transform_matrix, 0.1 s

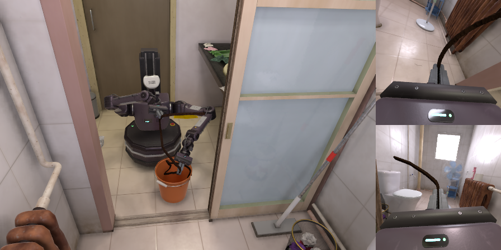R 659 57 824, 98 16 15, 13 -97 22, 4. L 729 161 438, 83 -37 -41, -21 -90 38, 4. Camera 1818 22 1556, -82 13 -56, 13 99 4
right matrix: -0.177 0.130 0.976 0.659 0.195 -0.967 0.164 0.057 0.965 0.220 0.146 0.824; gripper: 0.004
left matrix: 0.512 -0.212 0.832 0.729 0.225 -0.902 -0.368 0.161 0.829 0.375 -0.414 0.438; gripper: 0.004

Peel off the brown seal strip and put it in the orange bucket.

right matrix: -0.177 0.130 0.976 0.659 0.198 -0.966 0.164 0.057 0.964 0.222 0.145 0.824; gripper: 0.000
left matrix: 0.511 -0.212 0.833 0.729 0.223 -0.903 -0.367 0.161 0.830 0.373 -0.415 0.439; gripper: 0.000
